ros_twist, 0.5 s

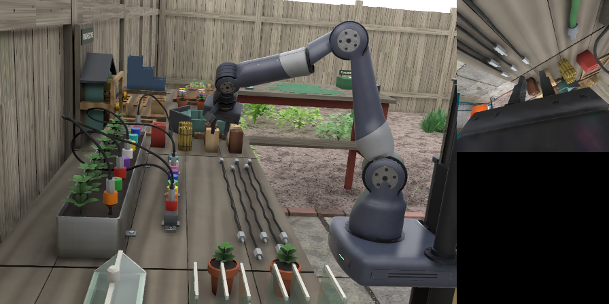R 487 -274 121, 1 -58 -81, 96 -21 16, 29. Base. Camera 626 1259 472, -11 -96 -26, -99 9 7

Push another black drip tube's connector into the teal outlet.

twist: {linear: {x: -0.032, y: -0.009, z: -0.110}, angular: {x: -0.30, y: 0.32, z: 0.33}}
gripper: {position: 0.029}
cmd_vel: {linear: {x: 0.000, y: 0.000}, angular: {z: 0.000}}
